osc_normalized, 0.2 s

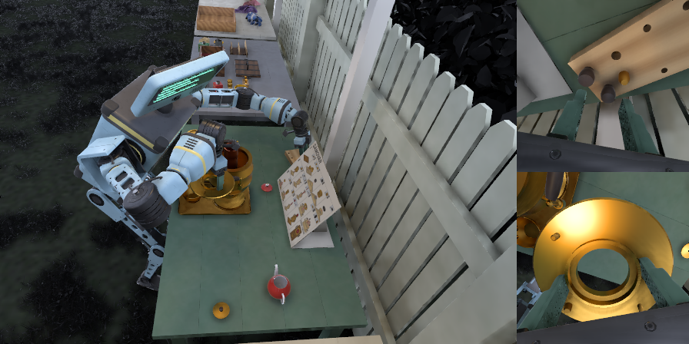R 390 -163 343, 0 0 -100, 81 -59 0, 83. L 685 414 104, 29 -7 -95, 20 98 -1, 40. Base. Camera 689 -960 1155, -13 73 -67, 96 25 9

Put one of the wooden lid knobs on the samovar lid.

[-0.007, 0.339, 0.072, -0.007, 0.003, 0.148, -0.33, 0.096, 0.021, -0.022, -0.009, -0.036, 0.230, 0.28, 0.000, 0.000, 0.000]
